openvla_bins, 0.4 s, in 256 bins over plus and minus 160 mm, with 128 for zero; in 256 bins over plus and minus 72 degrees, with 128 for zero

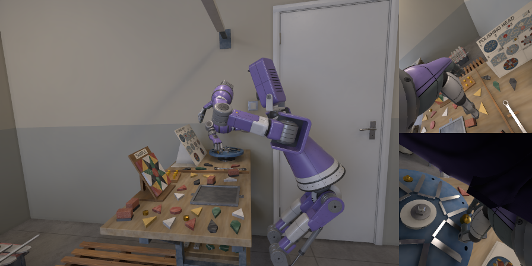R 141 147 1755, 5 99 14, 41 11 -91, 18, tips 17 24 106, 17 70 108, 7 44 74, -10 40 66. L 67 -78 1450, 5 99 15, 98 -1 -22, 96, tips 15 12 123, 21 -106 124, 4 -106 125, -13 -107 122. Base. Camera 480, -5 -99 -15

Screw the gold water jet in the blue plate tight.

128 128 128 128 129 128 35 127 126 128 128 123 128 128 128 128 128 128 128 128 128 128 128 128 128 255 128 128 128 128 128 128 128 128 128 128 128 128 128 128 128
